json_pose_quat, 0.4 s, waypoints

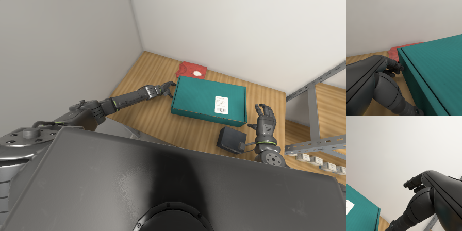R 382 -306 1017, 75 -3 -67, 66 -3 75, 81, tips 13 -11 103, 18 86 105, 3 90 105, -11 90 102, -24 88 86. L 565 89 850, 13 -58 -80, -99 1 -17, 81, tips 14 6 104, 18 -88 104, 4 -90 105, -10 -90 102, -24 -88 86. Base. Camera 111 10 1491, 40 7 -91, 18 -98 0
{"right": {"position": [0.382, -0.306, 1.017], "rotation": [0.296, 0.659, 0.631, 0.282], "gripper": 0.081, "thumb": [0.013, -0.011, 0.103], "index": [0.018, 0.086, 0.105], "middle": [0.003, 0.090, 0.105], "ring": [-0.011, 0.090, 0.102], "little": [-0.024, 0.088, 0.086]}, "left": {"position": [0.565, 0.089, 0.850], "rotation": [0.158, 0.650, -0.692, 0.271], "gripper": 0.081, "thumb": [0.014, 0.006, 0.104], "index": [0.018, -0.088, 0.104], "middle": [0.004, -0.090, 0.105], "ring": [-0.010, -0.090, 0.102], "little": [-0.024, -0.088, 0.086]}, "base": [0.000, 0.000, 0.000]}

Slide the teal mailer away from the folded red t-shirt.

{"right": {"index": [0.018, 0.089, 0.104]}, "left": {"position": [0.566, 0.082, 0.850], "rotation": [0.156, 0.649, -0.693, 0.272], "thumb": [0.015, 0.006, 0.104], "index": [0.018, -0.083, 0.105]}}
